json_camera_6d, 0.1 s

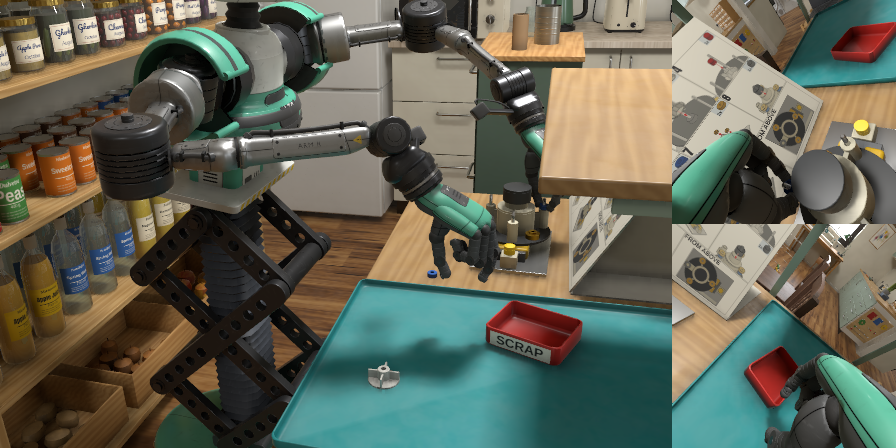R 181 67 982, 4 92 38, 95 7 -29, 22, tips 15 21 124, 15 73 125, 6 43 74, -10 40 66, -21 39 60. L 377 -38 1254, 5 92 39, -55 -30 78, 4, tips 14 -33 124, 16 -60 124, 7 -44 69, -10 -40 61, -21 -39 55. Base. Camera 558, -5 -92 -39
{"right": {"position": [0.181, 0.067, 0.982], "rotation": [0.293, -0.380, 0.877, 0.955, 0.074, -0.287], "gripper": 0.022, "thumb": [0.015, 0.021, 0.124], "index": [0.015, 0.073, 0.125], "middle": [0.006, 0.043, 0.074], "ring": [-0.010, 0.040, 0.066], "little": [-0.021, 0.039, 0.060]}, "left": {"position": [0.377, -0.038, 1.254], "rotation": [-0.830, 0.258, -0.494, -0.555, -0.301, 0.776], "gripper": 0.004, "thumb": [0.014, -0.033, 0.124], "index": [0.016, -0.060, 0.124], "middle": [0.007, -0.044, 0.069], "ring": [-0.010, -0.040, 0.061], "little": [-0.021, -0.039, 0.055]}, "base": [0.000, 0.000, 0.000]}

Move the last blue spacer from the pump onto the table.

{"right": {"position": [0.181, 0.067, 0.982], "rotation": [0.293, -0.380, 0.877, 0.955, 0.074, -0.287], "gripper": 0.022, "thumb": [0.015, 0.021, 0.124], "index": [0.015, 0.073, 0.125], "middle": [0.006, 0.044, 0.074], "ring": [-0.010, 0.040, 0.066], "little": [-0.021, 0.039, 0.060]}, "left": {"position": [0.377, -0.039, 1.253], "rotation": [-0.830, 0.258, -0.494, -0.555, -0.300, 0.776], "gripper": 0.000, "thumb": [0.016, -0.040, 0.122], "index": [0.017, -0.054, 0.123], "middle": [0.007, -0.044, 0.066], "ring": [-0.010, -0.040, 0.058], "little": [-0.021, -0.039, 0.054]}, "base": [0.000, 0.000, 0.000]}
